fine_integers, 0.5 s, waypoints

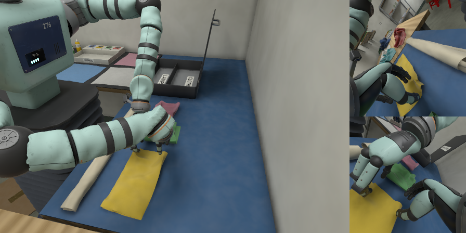R 494 -52 45, -6 0 -100, 1 100 0, 35, tips 13 15 104, 18 63 106, 3 63 105. L 410 -57 40, 14 -3 -99, 0 100 -3, 37, tips 13 -15 105, 18 -64 105, 4 -64 106. Base. Camera 662 -528 527, -21 79 -58, 97 25 0
49416,-5184,4459,-128,-30832,-41,3533,1269,1533,10431,1793,6335,10563,332,6316,10539,40966,-5741,4009,-3,30055,-480,3727,1259,-1453,10464,1788,-6445,10537,363,-6434,10561,0,0,0

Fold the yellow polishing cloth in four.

49465,-5427,2186,0,-31560,231,3570,1225,1453,10432,1789,6346,10562,335,6324,10535,40766,-5785,2141,-2248,30223,-497,3633,1267,-1625,10463,1785,-6255,10538,363,-6334,10561,-5,-2,0
